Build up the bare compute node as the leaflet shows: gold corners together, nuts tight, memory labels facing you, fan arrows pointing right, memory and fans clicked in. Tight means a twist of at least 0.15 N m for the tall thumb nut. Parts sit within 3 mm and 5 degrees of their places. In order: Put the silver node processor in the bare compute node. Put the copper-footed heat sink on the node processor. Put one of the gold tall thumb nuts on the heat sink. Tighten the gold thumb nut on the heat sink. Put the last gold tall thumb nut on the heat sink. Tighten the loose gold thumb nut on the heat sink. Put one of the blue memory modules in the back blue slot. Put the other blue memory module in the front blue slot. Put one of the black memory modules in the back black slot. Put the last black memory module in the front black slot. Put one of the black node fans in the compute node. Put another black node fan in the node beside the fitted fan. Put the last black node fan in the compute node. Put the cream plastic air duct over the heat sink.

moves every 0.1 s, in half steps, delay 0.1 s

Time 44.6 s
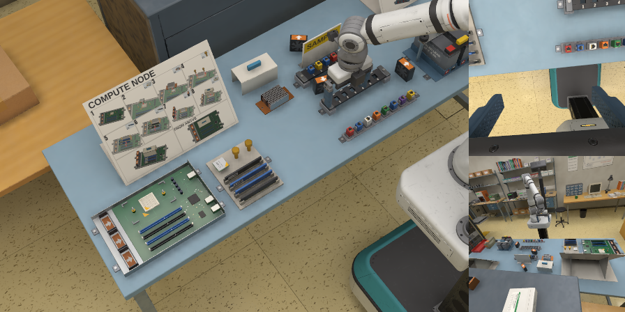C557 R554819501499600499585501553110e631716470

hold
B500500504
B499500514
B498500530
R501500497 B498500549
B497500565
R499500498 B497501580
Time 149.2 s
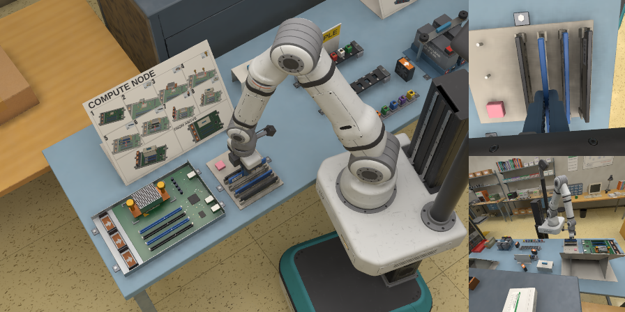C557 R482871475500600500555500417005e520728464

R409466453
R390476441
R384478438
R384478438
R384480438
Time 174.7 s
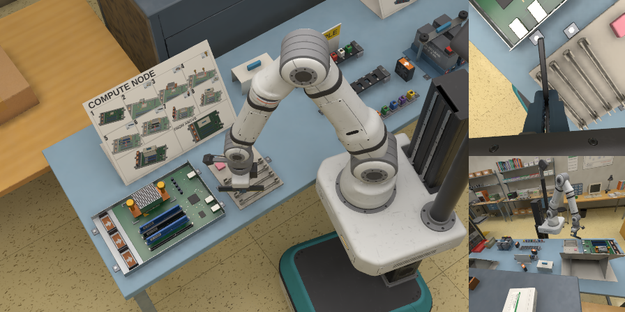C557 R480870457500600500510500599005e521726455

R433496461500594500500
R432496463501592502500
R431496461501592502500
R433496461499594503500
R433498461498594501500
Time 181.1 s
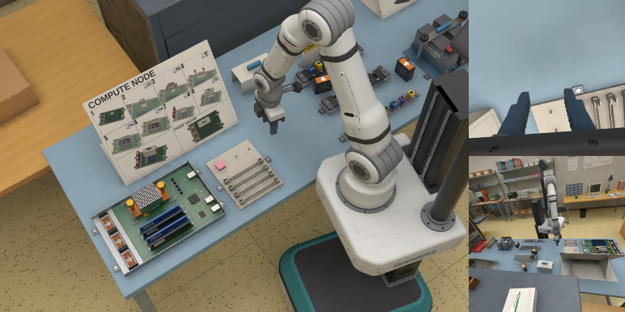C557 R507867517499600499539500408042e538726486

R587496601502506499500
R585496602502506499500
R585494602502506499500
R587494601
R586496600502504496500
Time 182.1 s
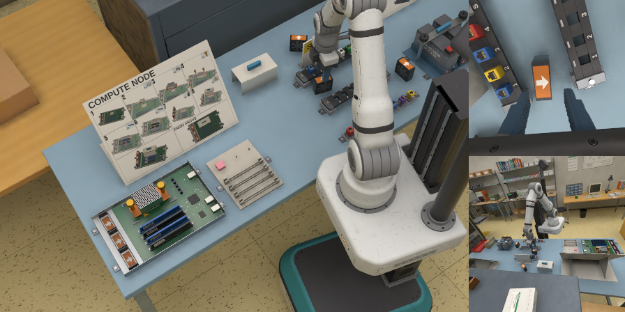C557 R547868563499600500530500405042e557734509

hold
hold
hold
R498514501
R498528501
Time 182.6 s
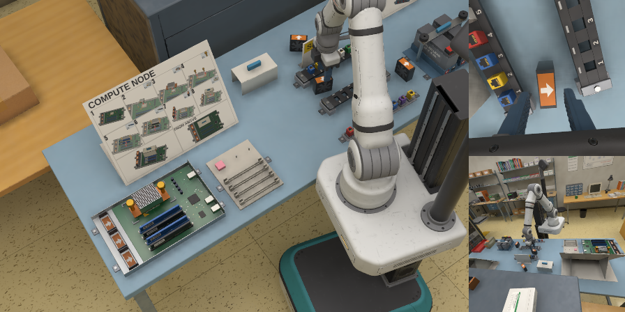C557 R547869564500600501530501405042e557735509

R498536501
R500536500
R500534500
R500528500
R500516500
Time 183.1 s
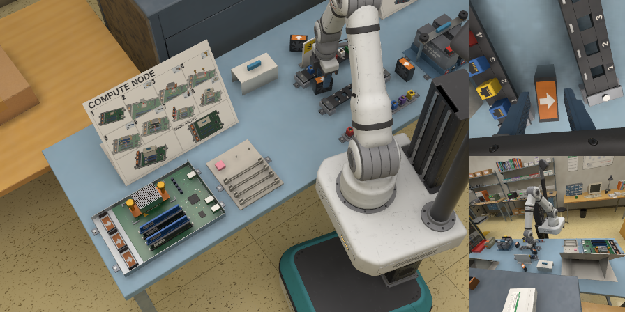C557 R547877564500600500530501405042e556739515

hold
hold
R500500500500500500474
hold
hold
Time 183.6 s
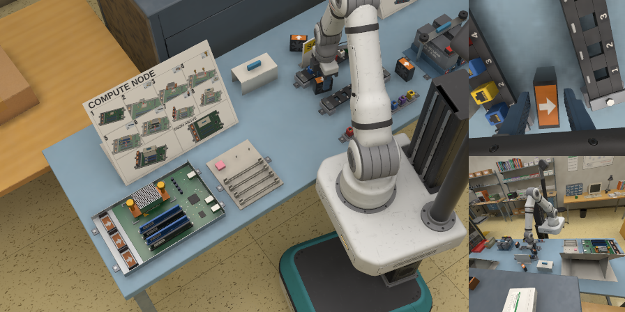C557 R547880564500600501530501405042e556741517

hold
hold
hold
hold
hold
R500478500
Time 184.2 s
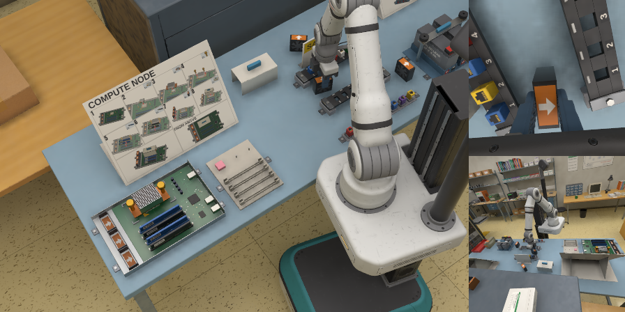C557 R547880564500600501530501405024e556741517

R500454500
R500434500
R499426498
R487428491499496498500
R472438478499490498500
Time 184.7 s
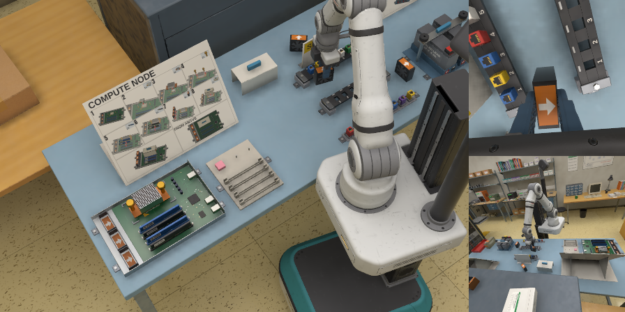C557 R546863563500600501531501405024e557732505

R442460456500482500500
R414484438498474501500
R398496427498468501500
R396498424498466501500
R395498422500466500500
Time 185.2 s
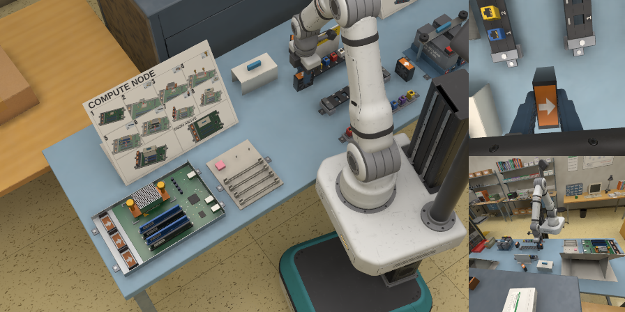C557 R524858547500600500553500415024e548727494

R393498423501466502500
R393498423499466503500
R393498423498466501500
R395498422498466501500
R392498421498466501500
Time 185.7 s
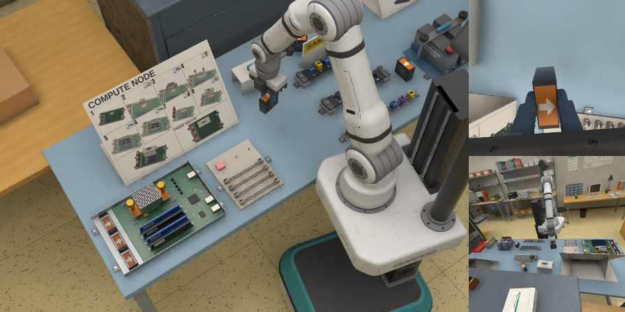C557 R496857526500600501577500436024e536726484

R393498423498466501500
R393498423498466501500
R393498423499466503500
R392498421499466503500
R393498423498466501500
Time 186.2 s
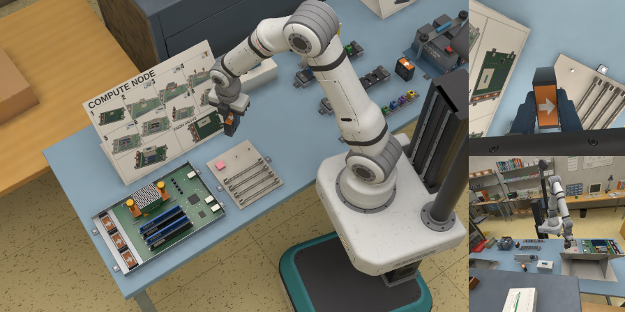C557 R468857505500600501593501463024e523729475

R391498424498466501500
R391498424498468501500
R392498421498468501500
R393498423498466501500
R391498424498466501500
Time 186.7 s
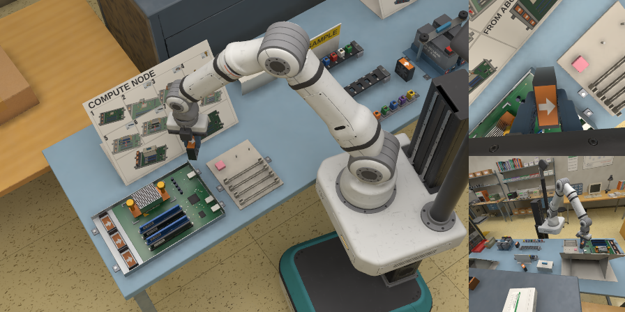C557 R439856484500600500600500493024e507736467

R391498424498466501500
R393500423500466500500
R395500422501466502500
R395500422499466503500
R395498422498466501500
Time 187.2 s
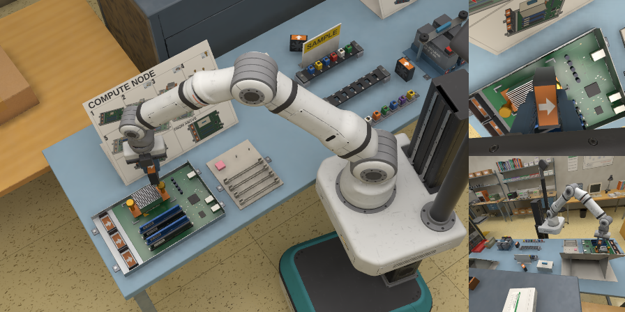C557 R411856463500600500597500524024e491750457

R393500423498468501500
R393506423498468501500
R397516425498468501500
R417542439501474502500
R439568456501480502500
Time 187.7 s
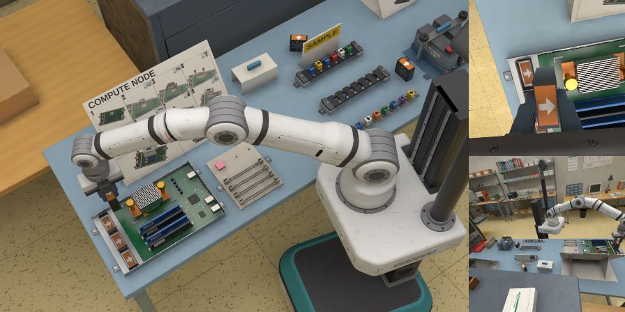C557 R384860444501600499586500551024e474778448

R465568475
R486552492498496501500
R498526501
hold
hold
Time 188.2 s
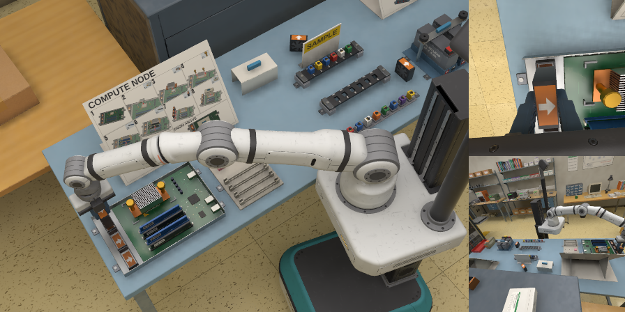C557 R380871440500600499583501556024e470790446

hold
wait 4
R500508500
R500518500498500501500
R500526500
R500528500
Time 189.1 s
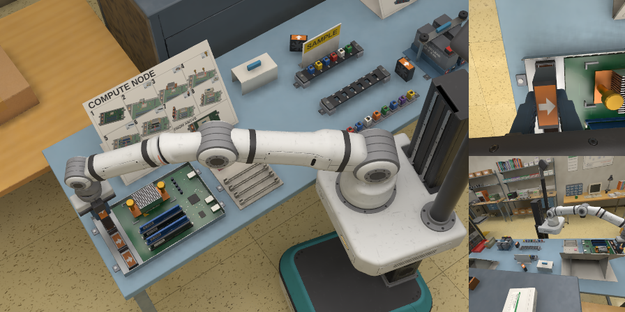C557 R380873440500600498583501555024e470791446

R502528499
R502526499
R502520499
R502522499
R500524500
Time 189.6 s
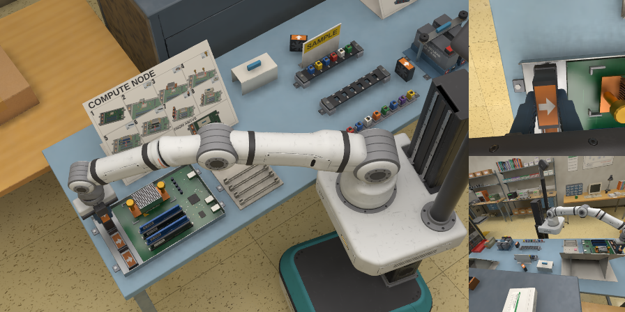C557 R380878441499600498583502555024e469794446

R499522498
R501512497
R502504499
R502498499
R502492499
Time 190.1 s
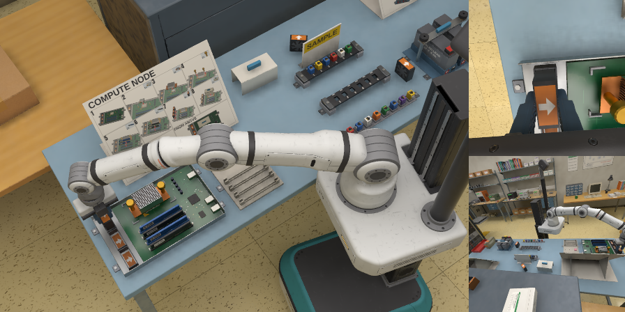C557 R380879441499600499583501555024e469794446

R502490499
hold
hold
R502490499500500500511
hold
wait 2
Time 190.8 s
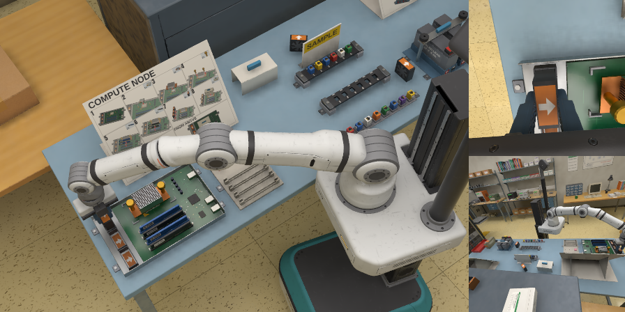C557 R380879441499600499583501555024e470793446

hold
hold
hold
R503502501
R501494502
R501468502
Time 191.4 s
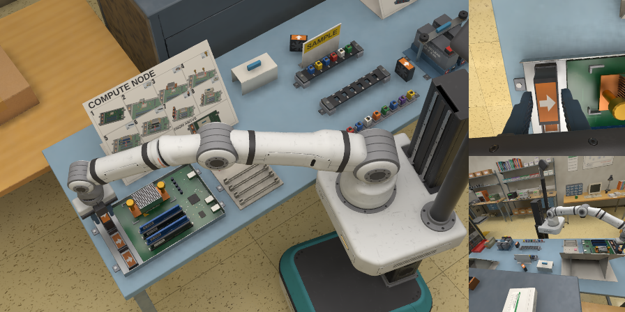C557 R380877440499600499583501555035e470793446

R514448510500500500507
R532444525500496500500
R559452546500492500500
R587470564499488498500
R604484576499486498500
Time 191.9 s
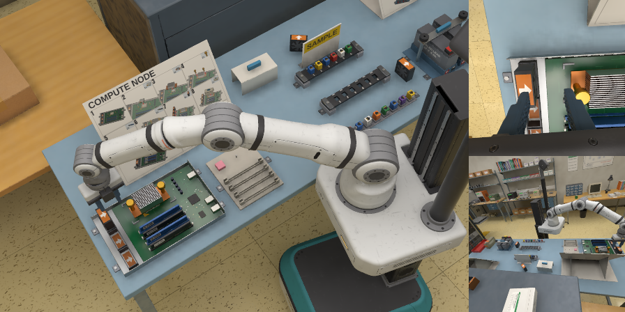C557 R391865449499600498580502560042e478770451

R608488581500486500500
R608490581500486500500
R609490580501484497500
R608492581501484497500
R608492581501486497500
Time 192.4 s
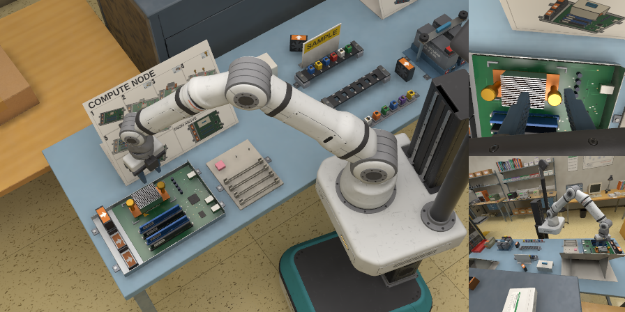C557 R417862469499600498572502569042e491751460

R608492581502486499500
R608490581502486499500
R608490581501486497500
R608490581501486497500
R605492581502484499500
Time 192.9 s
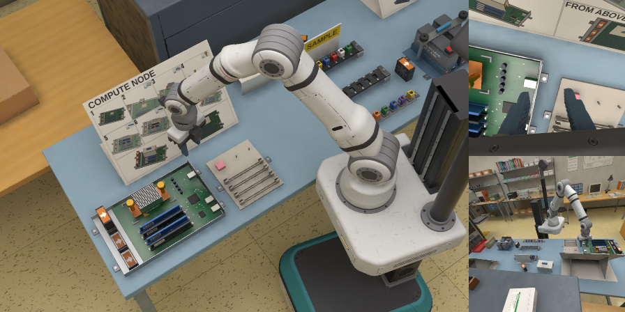C557 R449860493499600499562501579042e511735471

R606492580502484499500
R608490581501486497500
R606490582499486498500
R604492583500486500500
R602492587502486499500
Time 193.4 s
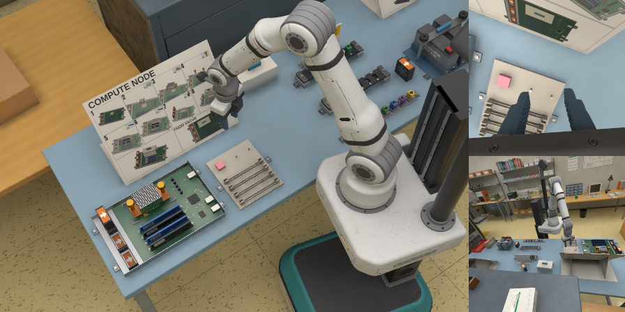C557 R477858515499600499550502586042e527728480

R598490592502486499500
R590490599501484497500
R583490606501484497500
R574490611502486499500
R566490617502486499500
